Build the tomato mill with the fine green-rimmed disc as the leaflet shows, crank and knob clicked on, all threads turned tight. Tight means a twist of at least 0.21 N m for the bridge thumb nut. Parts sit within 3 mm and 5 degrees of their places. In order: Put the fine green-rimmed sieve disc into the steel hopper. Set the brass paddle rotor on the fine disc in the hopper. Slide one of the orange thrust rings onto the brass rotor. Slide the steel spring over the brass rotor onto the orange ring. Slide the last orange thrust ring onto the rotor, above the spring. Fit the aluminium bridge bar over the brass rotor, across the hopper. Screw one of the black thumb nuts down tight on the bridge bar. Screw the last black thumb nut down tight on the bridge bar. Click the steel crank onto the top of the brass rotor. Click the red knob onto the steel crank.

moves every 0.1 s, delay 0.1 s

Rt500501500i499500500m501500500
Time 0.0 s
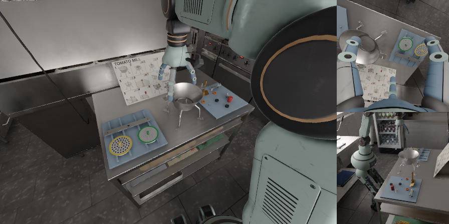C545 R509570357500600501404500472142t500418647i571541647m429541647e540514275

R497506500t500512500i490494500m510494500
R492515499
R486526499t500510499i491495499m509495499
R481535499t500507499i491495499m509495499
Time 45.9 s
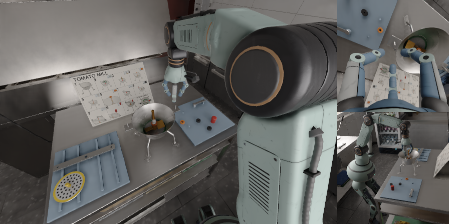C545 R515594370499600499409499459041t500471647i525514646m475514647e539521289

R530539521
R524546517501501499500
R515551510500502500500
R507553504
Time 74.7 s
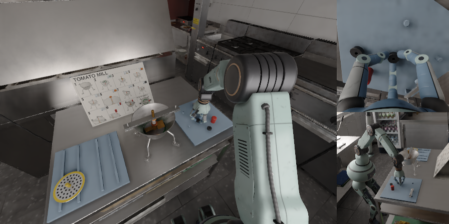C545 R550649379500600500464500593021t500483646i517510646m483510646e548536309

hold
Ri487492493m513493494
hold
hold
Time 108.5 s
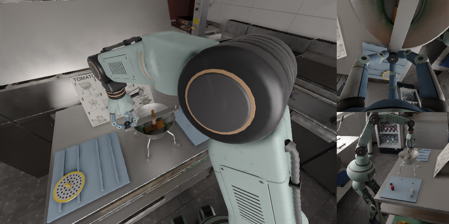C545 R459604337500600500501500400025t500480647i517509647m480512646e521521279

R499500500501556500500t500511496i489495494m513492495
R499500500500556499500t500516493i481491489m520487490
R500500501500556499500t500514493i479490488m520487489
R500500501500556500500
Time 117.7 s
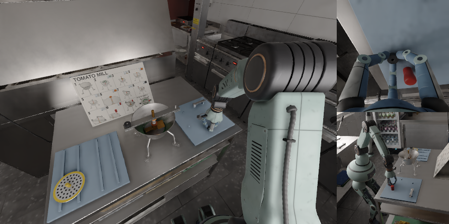C545 R564649364500600500524500597020t500483646i515509646m482510646e553528301

R500499500
R500494500500499500500
R499488500500497500500
R497483500500488500500
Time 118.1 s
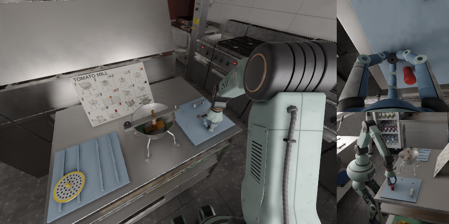C545 R564647364500600500523500597020t500483646i515509646m482510646e553527299

R494479500500478500500
R489475500500468500500
R484472499500461500500
R482471499500459501500
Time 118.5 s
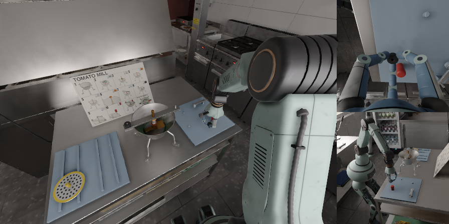C545 R560637364500600500484500599020t500483646i515509646m482510646e551523293

R482471500500460501500
R481472500500460500500
R480473499499459500500
R480473500499460500500
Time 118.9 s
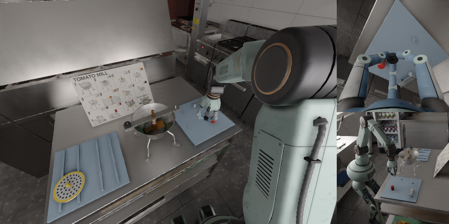C545 R552625364500600501430500571020t500483646i515509646m482510646e548519287

R480473500500459500500
R479473500500459501500
R478474499500459501500
R479474500500459501500
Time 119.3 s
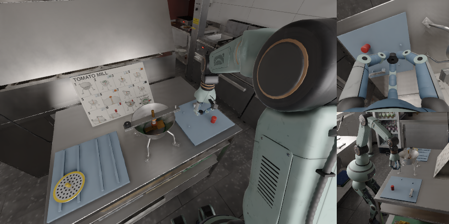C545 R542613364500600500401500517020t500483646i515509646m482510646e546517283

R479475499500460500500
R478475499500459500500
R477475500500459501500
R476476500500460501500
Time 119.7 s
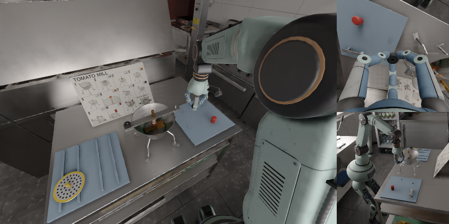C545 R533601364500600500410500456020t500483646i515509646m482510646e544515280

R475476500500459500500
R475478499500459500500
R475481499499460501500
R473486500499460501500
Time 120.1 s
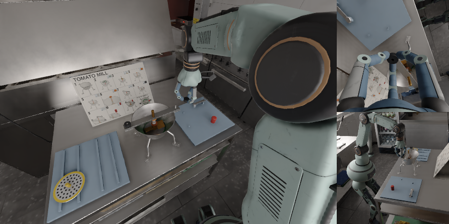C545 R522591364500600500453501412020t500483646i515509646m482510646e541516280

R474493500500462500500i482491490m521489488
R482502499500471500500
R491509500500479501500
R497508500500489501500
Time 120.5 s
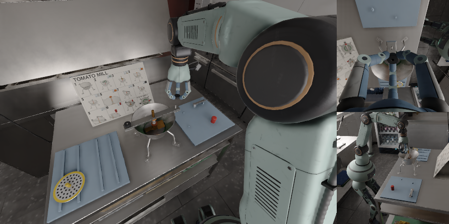C545 R512589364501600500501500400020t500483646i515509646m482510646e539517282

hold
hold
hold
R501509502
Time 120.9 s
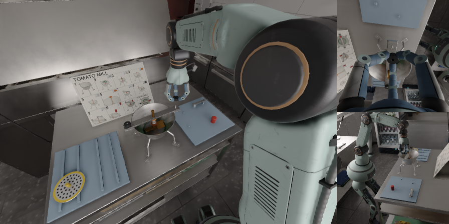C545 R512591364500600500507500400020t500483646i515509646m482510646e539517282

R502517503
R501519502
R500518501
R500515500
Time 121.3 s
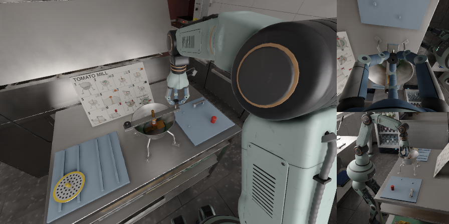C545 R512599364500600500507500400020t500483646i515509646m482510646e538518283

R500510500
R500509500
R500509500
R500506500
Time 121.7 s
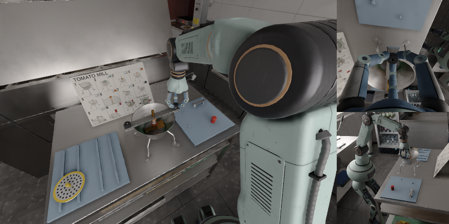C545 R512603364500600500507500400020t500483646i515509646m482510646e538518284

hold
hold
R500501500500509500500
R500501500500522500500
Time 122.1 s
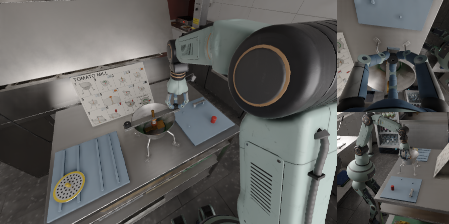C545 R512603364500600500502500400020t500483646i515509646m483511646e538518284

R501501500500537499500
R501501499500551499500
R500501499500556500500
R500501500500558500500
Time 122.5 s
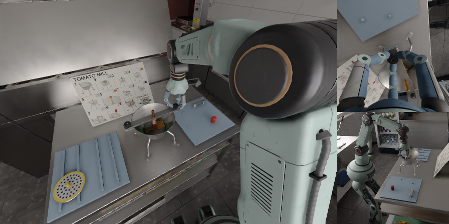C545 R512603364500600500438500422020t500483646i515509646m483511646e538518284

R500501500500558499500
R500501500500558499500t499513494
R500501500500557500500t499513493m520487487
R500501500500558500500
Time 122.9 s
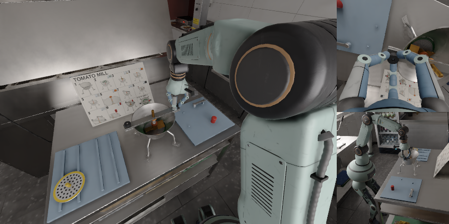C545 R512603364500600501400500497020t500484646i516509646m483511646e538518284

R500501500499558500500
R500501501499558499500
R500501501500558499500t499513494i480492490m520487488
R500501501500557500500
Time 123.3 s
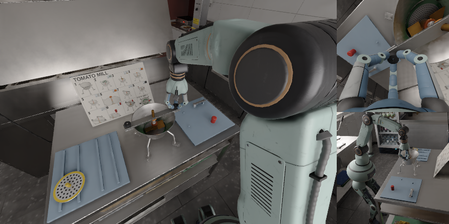C545 R512603364500600500433500575020t500483646i516508646m484511645e538518284

R500501501500558500500
R501501501500557499500
R501501501500557499500
R501501501500557500500
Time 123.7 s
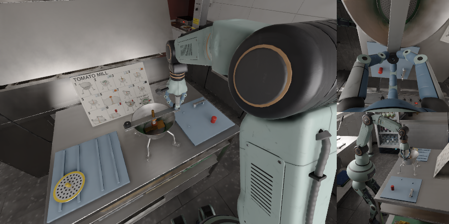C545 R512603364500600500514500599020t500483646i516509646m484511645e538518284

R501501501500558500500
R501501501500558499500
R501501501500558499500
R501501501500557499500
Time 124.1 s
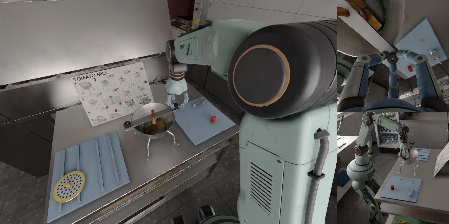C545 R511603364500600500591500542020t500483646i516509646m483510645e538518284

R502501501500557499500
R502501500500557500500t499514493i480494490m519487488
R502501500500558500500
R501501500500557499500
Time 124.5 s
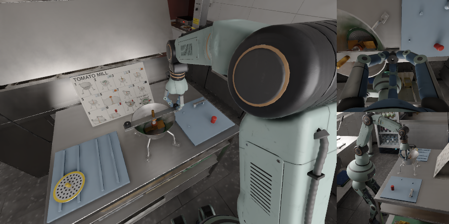C545 R512603365499600500595501468020t500483646i515509646m483509645e538518284

R501501500500556499500
R501501500500553499500
R501501500500533500500
R500501500500512500500
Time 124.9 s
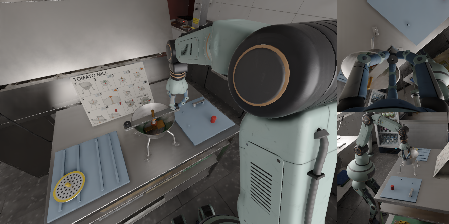C545 R512604365500600500551501414020t500483646i514510646m482509646e538518284

Rt499514493i482491490m521489488
hold
Rt499511495i487493493m516492492
R500501500500498500500t500504499i495498498m506497498
R500501500500497500500t500499500i501501500m499500500
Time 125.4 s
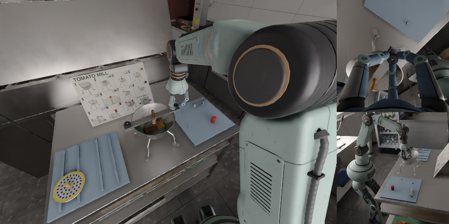C545 R512603365500600501550500413021t500483646i514510646m481510646e538518284

R500501499500493500500t500497500i503502500m498501500
R500501499500486500500t500495500i504502500m496502500
R499500499500470500500t500493500i507503500m495504500
R499499499500453500500t500494500i506502500m497503500
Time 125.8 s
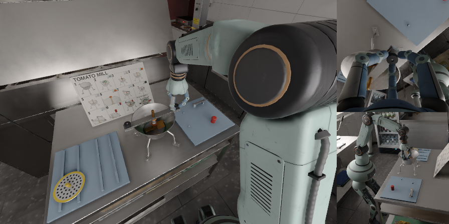C545 R512604364500600501570500428031t500477646i518513646m477512646e538518284

R500499500500445500500t500497500i504501500m501501500
R501500500499444500500
R500500500499445501500
R500500500500444501500
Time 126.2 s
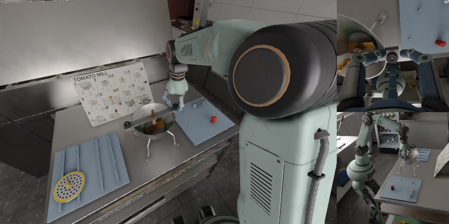C545 R512604364500600500600500505036t500474646i522514646m478513646e538518284

R500500500500445501500m500500501
R500500500500444500500
R500500500500444500500
R500500500500443501500
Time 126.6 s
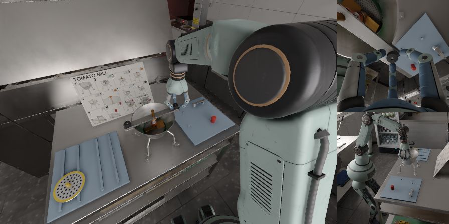C545 R512603364500600500563500578036t500474646i522514646m477513647e538518284

R500500500500444501500
R500500500500444500500
R500500500500444500500
R500500500500444500500
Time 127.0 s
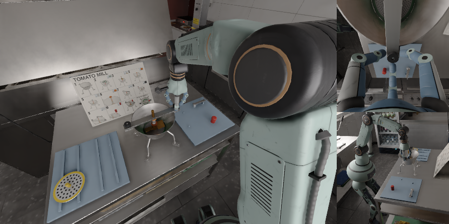C545 R512603364500600500483500599036t500474646i522514646m478513647e538518284

R500500500500444501500
R500500500499445501500
R500500500500444500500
R500500500500444500500
